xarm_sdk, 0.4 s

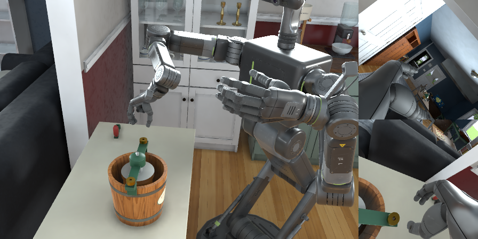R 463 -221 294, -1 2 -100, 53 -85 -2, 44, tips 15 17 124, 24 76 125, 6 76 126, -10 40 66, -21 39 59. L 504 304 679, 25 -96 16, -96 -27 -11, 96, tips 15 12 123, 21 -106 124, 4 -106 125, -13 -107 122, -28 -104 102. Base. Camera 990 786 964, -49 -71 -50, -83 55 4
right.set_servo_cartesian([462.9, -221.5, 293.6, -178.6, 0.0, 32.3])
right.set_gripper_position(390)
right.move_thumb(15.3, 17.2, 124.2)
right.move_index(24.2, 76.0, 125.2)
right.move_middle(6.2, 76.5, 125.5)
right.move_ring(-10.0, 40.2, 66.0)
right.move_little(-21.4, 38.7, 59.2)
left.set_servo_cartesian([503.7, 304.2, 678.9, -33.6, -78.8, 138.7])
left.set_gripper_position(850)
left.move_thumb(15.0, 12.0, 123.1)
left.move_index(21.1, -105.7, 124.2)
left.move_middle(4.0, -106.2, 125.3)
left.move_ring(-12.6, -106.9, 121.5)
left.move_little(-28.1, -104.4, 102.2)
base.move(0.0, 0.0, 0.0)

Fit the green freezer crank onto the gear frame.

right.set_servo_cartesian([440.0, -315.8, 254.0, -176.9, 0.1, 19.1])
right.set_gripper_position(392)
right.move_thumb(15.5, 17.0, 124.2)
right.move_index(24.2, 76.1, 125.1)
right.move_middle(6.2, 76.6, 125.5)
right.move_ring(-10.1, 40.2, 66.1)
right.move_little(-21.1, 38.5, 58.6)
left.set_servo_cartesian([503.8, 301.7, 679.4, -34.0, -78.9, 139.1])
base.move(0.0, 0.1, 0.0)
